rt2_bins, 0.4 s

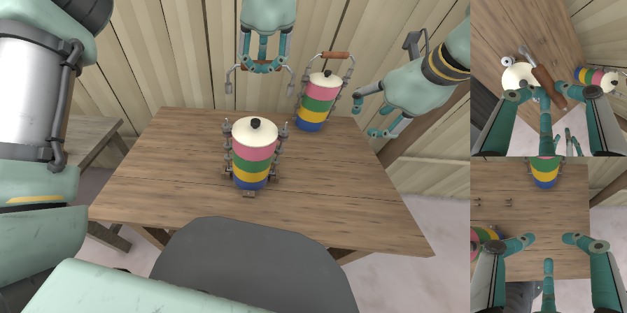R 487 -224 278, 48 0 -88, -36 -91 -20, 51, tips 0 -33 147, 29 17 146, -29 17 146. L 501 41 366, 38 4 -93, 92 9 38, 13, tips 0 20 145, 5 -11 143, -6 -11 142. Base. Head 12 48. Camera 102 15 509, 65 14 -75, 21 -98 0

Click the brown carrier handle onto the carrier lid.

0 128 128 128 128 128 128 164 128 128 128 128 128 128 128 128 128 101 125 112 128 128 128 255 128 128 128 128 128 128 128 128 128 128 128 128 128 128
